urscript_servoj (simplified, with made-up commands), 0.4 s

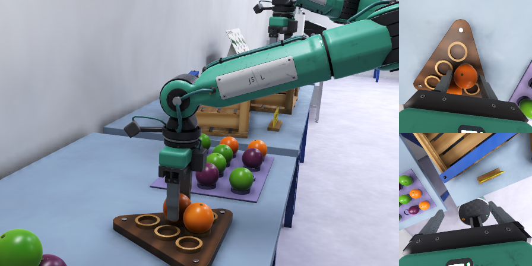R joints 93 10 -82 86 -87 98 -103, 575 52 265, 0 0 -100, 0 -100 0, 110. L joints 86 80 -108 62 100 -70 -5, 487 779 49, 0 0 -100, 25 -97 0, 63. Torso joints 683. Camera 70 1473 415, 46 -85 -27, -87 -49 4
right: servoj([1.6315, 0.1794, -1.4359, 1.5070, -1.5211, 1.7190, -1.8060])
right: rq_move(0)
left: servoj([1.4987, 1.3924, -1.8783, 1.0797, 1.7409, -1.2276, -0.0908])
left: rq_move(110)
set_torso([0.683])

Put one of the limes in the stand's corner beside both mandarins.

right: servoj([1.6272, 0.1800, -1.4332, 1.5088, -1.5253, 1.7205, -1.8053])
left: servoj([1.6164, 1.4250, -1.9110, 1.1384, 1.6988, -1.2993, -0.0391])
left: rq_move(98)
set_torso([0.684])
